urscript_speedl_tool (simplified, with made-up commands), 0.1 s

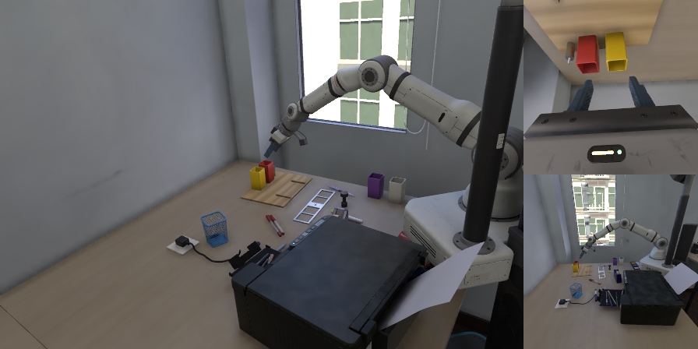R -15 600 1491, -51 80 31, -53 0 -85, 58. Base. Camera 785, -4 43 90, 100 9 0

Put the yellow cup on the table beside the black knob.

speedl(in_tool([-0.080, 0.038, 0.181, -0.01, -0.37, 0.01]), a=5)
rq_move(120)
set_base([0.000, 0.000, 0.00])
